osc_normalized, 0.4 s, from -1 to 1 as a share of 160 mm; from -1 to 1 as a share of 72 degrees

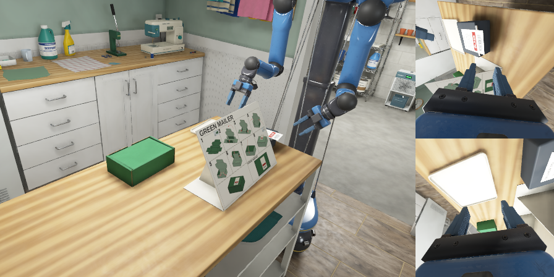R 448 -186 160, 47 0 -88, 0 100 0, 71. L 429 169 160, 25 -64 -73, 10 76 -64, 40. Base. Camera 1590 617 711, -67 -57 -48, -67 73 8

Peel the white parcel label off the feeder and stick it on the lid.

[0.000, 0.000, 0.000, 0.000, 0.000, 0.000, -0.51, -0.062, -0.069, -0.090, -0.299, 0.127, -0.110, 0.15, 0.000, 0.000, 0.000]
